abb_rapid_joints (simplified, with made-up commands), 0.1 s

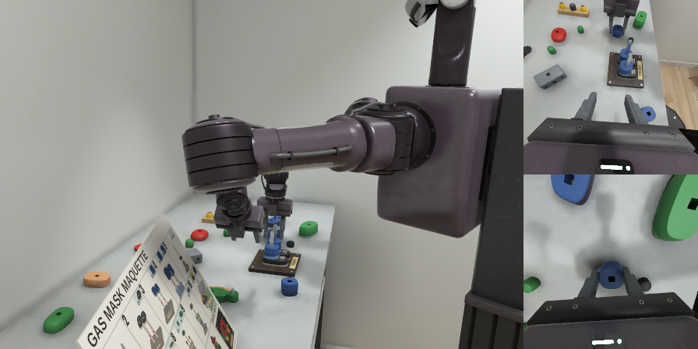R joints 91 10 -126 54 -60 21 21, 607 -138 21, 0 1 -100, -88 -47 0, 43. L joints 91 77 -109 125 -34 2 -107, 450 159 136, 33 -58 -74, -86 -50 1, 51. Torso joints 714. Base. Camera -264 904 536, 65 -73 -22, -74 -67 3
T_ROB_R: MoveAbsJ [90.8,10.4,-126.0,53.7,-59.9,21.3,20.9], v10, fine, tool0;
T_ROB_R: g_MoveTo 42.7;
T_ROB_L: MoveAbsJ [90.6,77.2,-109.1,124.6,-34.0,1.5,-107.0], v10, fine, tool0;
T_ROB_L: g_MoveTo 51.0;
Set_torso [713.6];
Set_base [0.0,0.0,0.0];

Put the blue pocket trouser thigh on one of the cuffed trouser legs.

T_ROB_R: MoveAbsJ [91.7,10.9,-125.7,55.1,-60.2,20.9,20.8], v60, fine, tool0;
T_ROB_R: g_MoveTo 32.9;
Set_base [0.1,-0.1,0.0];
